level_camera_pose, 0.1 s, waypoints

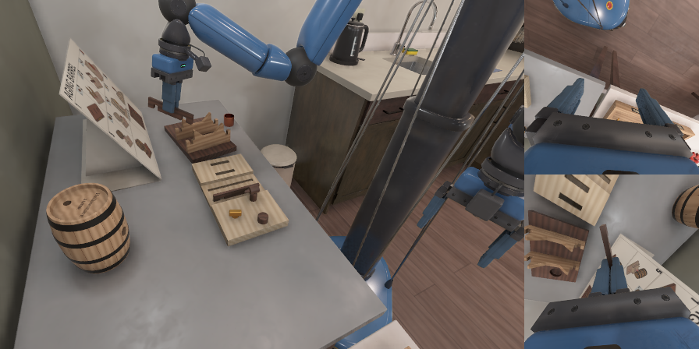R -204 311 632, -16 98 -10, -35 -15 -92, 6. L 376 357 298, -9 99 -8, 66 0 -75, 94. Base. Camera 515, 6 63 78, 100 -9 0
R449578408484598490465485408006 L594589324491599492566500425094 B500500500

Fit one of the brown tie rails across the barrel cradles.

R444583417483598490445482419000
